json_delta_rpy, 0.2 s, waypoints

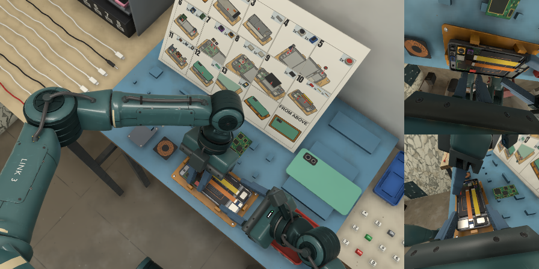R 430 75 42, 1 84 -55, 100 0 2, 64. L 400 162 50, -50 -7 -86, -1 -100 9, 19. Base. Camera 260 39 861, 27 21 -94, 63 -78 1

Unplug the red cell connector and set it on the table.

{"right": {"position": {"x": -1.1, "y": -1.9, "z": -13.7}, "rotation": {"roll": -1.8, "pitch": 1.0, "yaw": -0.1}}, "left": {"position": {"x": 0.8, "y": -0.8, "z": -6.9}, "rotation": {"roll": 0.0, "pitch": 0.1, "yaw": 0.0}}, "base": {"forward": 0.0, "left": -0.1, "turn_left": 0.0}}
